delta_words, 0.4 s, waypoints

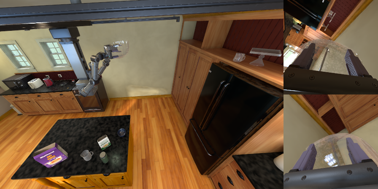R -322 300 1300, 89 -2 45, -17 91 37, 75. L -336 304 1612, 93 0 -37, 15 -92 36, 75. Base. Camera 1367, -3 59 81, 100 5 0

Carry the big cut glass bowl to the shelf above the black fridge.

R left 4 up 4 away 17 ccw 2 tipright 1 close 1 L left 3 up 9 near 17 tipnear 2 cw 2 tipright 1 close 1 B540500500
